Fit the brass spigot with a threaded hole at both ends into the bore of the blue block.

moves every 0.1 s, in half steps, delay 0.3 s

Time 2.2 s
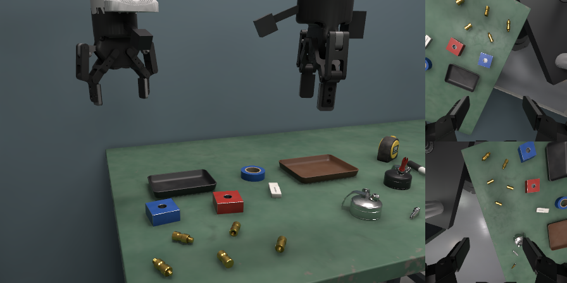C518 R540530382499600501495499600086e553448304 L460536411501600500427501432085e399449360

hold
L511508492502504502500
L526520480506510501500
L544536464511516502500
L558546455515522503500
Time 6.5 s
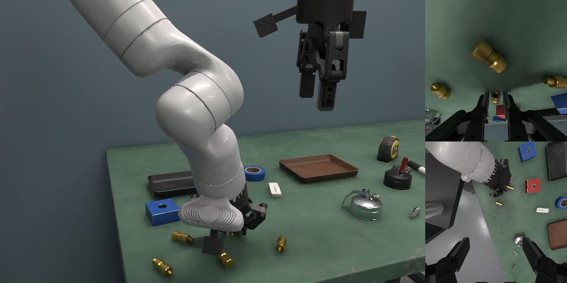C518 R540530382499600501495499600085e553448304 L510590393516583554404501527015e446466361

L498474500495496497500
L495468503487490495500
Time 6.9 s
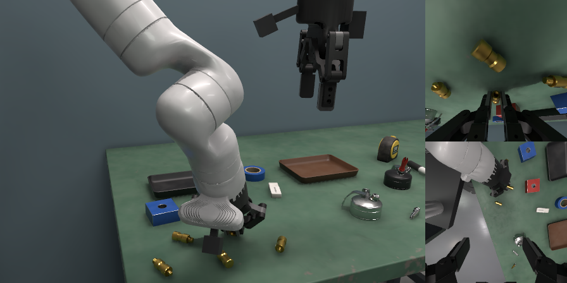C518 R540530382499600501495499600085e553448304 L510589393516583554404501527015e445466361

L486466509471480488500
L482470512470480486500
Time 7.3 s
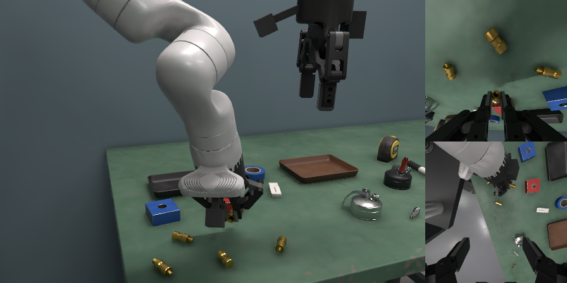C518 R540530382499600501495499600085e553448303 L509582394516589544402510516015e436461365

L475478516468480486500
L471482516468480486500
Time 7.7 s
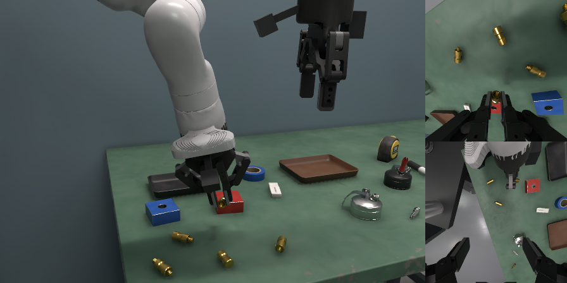C518 R540530382499600501495499600085e553448303 L504576397520594526402522497015e422458371

L467490519468480486500
L465494520468480486500
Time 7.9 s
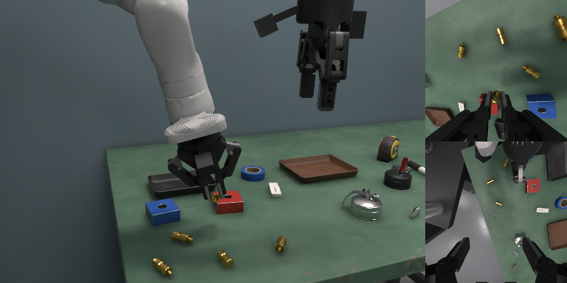C518 R540530382499600501495499600085e553448303 L501574398524596517404526487015e415457375

L465496518468480486500
L463498518468480486500
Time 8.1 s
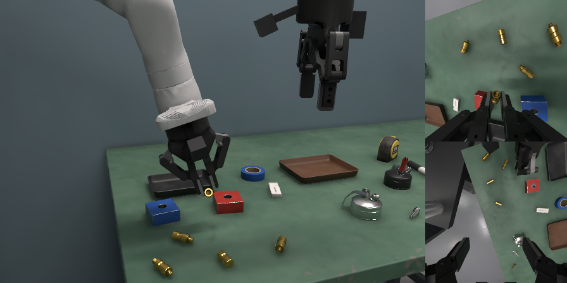C518 R540530382499600501495499600085e553448303 L498572400528596508407529477015e409457378

L463500518467480487500
L465502518467480487500
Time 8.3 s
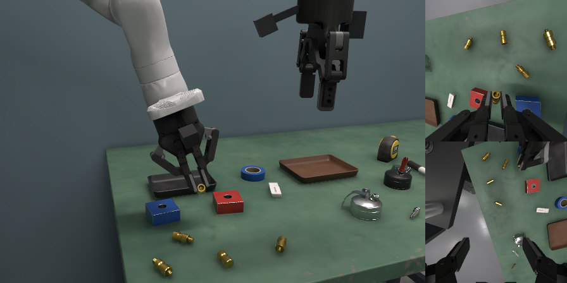C518 R540530382499600501495499600085e553448303 L494571402532595500411531466015e402457382

L467504517468480486500
L469506517468480486500
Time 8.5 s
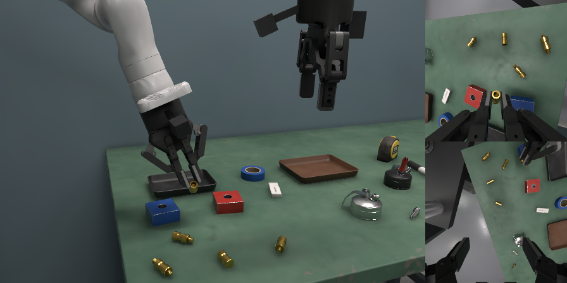C518 R540530382499600501495499600085e553448303 L489570404539592490417530454015e392460388

L469506517468478486500
L470508514468480486500
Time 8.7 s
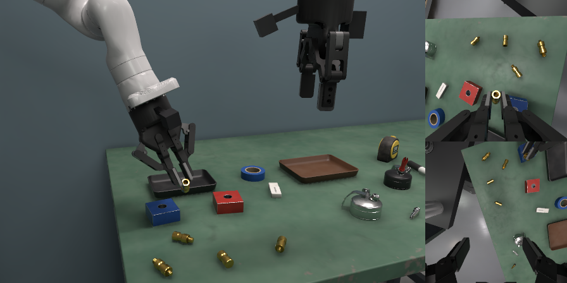C518 R540530382499600501495499600085e553448303 L485570406545588483422528444015e385463393

L474510512470480486500
L476512513471480488500
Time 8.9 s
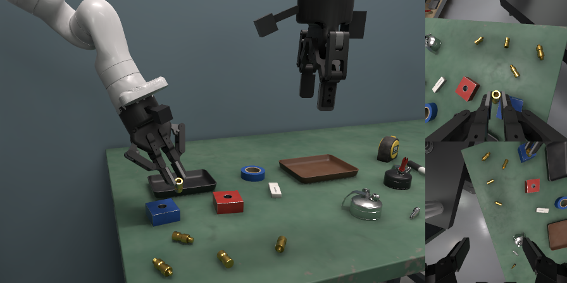C518 R540530382499600501495499600085e553448303 L483571408549584478427526437015e382465395

L480510510470480486500
L484512510470480486500
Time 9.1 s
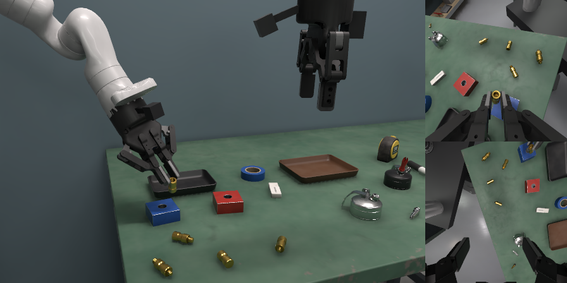C518 R540530382499600501495499600085e553448303 L479572410557577472435521427015e372471402

L487512507471480488500
L493510506475484489500
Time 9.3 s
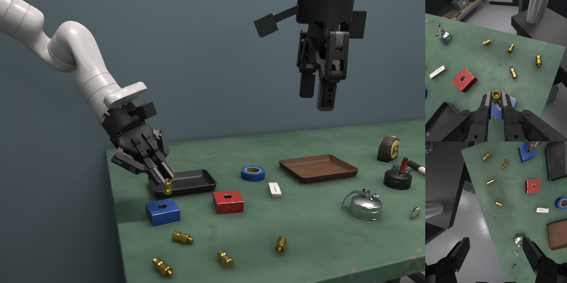C518 R540530382499600501495499600085e553448304 L477573411561573469441517421015e369473404

L495510503482488492500
L498512500489492494500
